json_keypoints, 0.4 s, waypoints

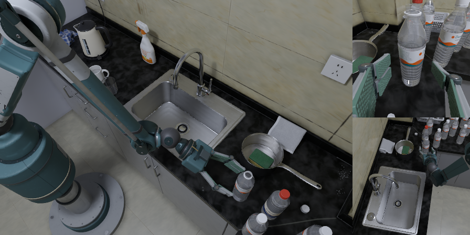R 534 -807 912, 23 -87 -42, -97 -26 0, 99. Camera 152 -939 1850, 40 44 -80, 68 -73 -7
{"arm": {"points": [505.5, -701.9, 962.5, 591.1, -791.6, 911.9, 476.2, -822.2, 911.5]}}

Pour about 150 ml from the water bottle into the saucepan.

{"arm": {"points": [517.8, -747.0, 940.6, 603.4, -836.7, 889.9, 488.5, -867.2, 889.5]}}
